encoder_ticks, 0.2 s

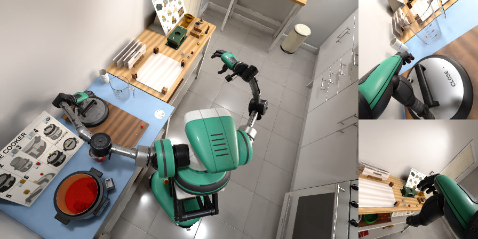R joints 105 43 -30 112 65 -95 33, 519 -147 1226, 47 18 -86, 81 31 50, 77, tips 15 1 124, 21 92 126, 4 93 125, -13 93 121, -27 93 108. L joints -41 106 49 46 136 -76 -69, 526 617 901, 0 -1 -100, -83 56 0, 96, tips 15 30 112, 21 -123 113, 4 -122 115, -13 -125 110, -28 -115 94. Torso joints 140. Base. Camera -162 290 1986, 43 -19 -88, -18 -98 13
3244,2532,1708,3324,2790,969,2422,77,15,1,124,21,92,126,4,93,125,-13,93,121,-27,93,108,1585,3257,2610,2569,3599,1180,1258,96,15,30,112,21,-123,113,4,-122,115,-13,-125,110,-28,-115,94,140,0,0,2048

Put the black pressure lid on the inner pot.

3244,2532,1708,3324,2790,969,2422,76,15,1,124,21,92,125,4,93,125,-13,92,122,-28,94,108,1563,3251,2608,2577,3614,1200,1240,96,15,28,114,21,-118,117,4,-118,118,-13,-120,114,-28,-110,98,140,0,0,2048
